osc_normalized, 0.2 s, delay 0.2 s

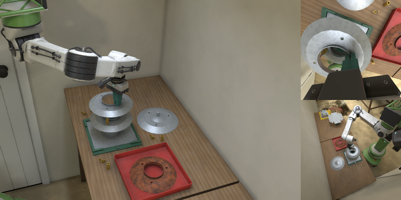R 635 -194 210, 0 0 -100, 21 -98 0, 3. Base. Camera 5 -1141 1044, 54 61 -58, 78 -63 6

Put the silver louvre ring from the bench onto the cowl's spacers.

[0.000, -0.003, -0.032, 0.000, 0.000, 0.000, 1.00, 0.000, 0.000, 0.000]
